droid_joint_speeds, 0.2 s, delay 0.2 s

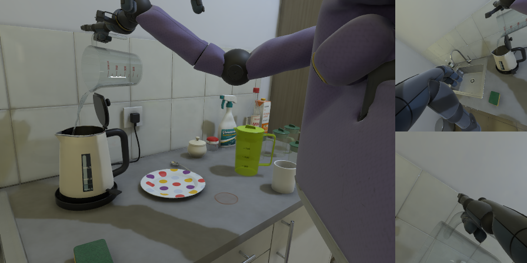R joints 64 14 -10 61 -23 -68 48, 718 -425 449, 47 -25 -85, 56 -66 50, 0, tips 58 82 67, 26 20 53, 7 20 53. L joints 110 7 -83 95 73 -96 86, 444 -41 507, 0 0 -100, -100 0 0, 83, tips 17 11 104, 26 -92 107, 7 -92 107. Torso joints 585. Camera 357 374 429, 6 -96 -26, -100 -8 5

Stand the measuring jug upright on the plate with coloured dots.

[0.19, -0.08, -0.12, -0.32, -0.10, 0.01, -0.05, 1.00, 0.000, 0.000, 0.000, 0.000, 0.000, 0.000, 0.000, 0.000, 0.000, 0.00, 0.00, 0.00, 0.00, 0.00, 0.00, 0.00, 0.00, 0.000, 0.000, 0.000, 0.000, 0.000, 0.000, 0.000, 0.000, 0.000, 0.000]
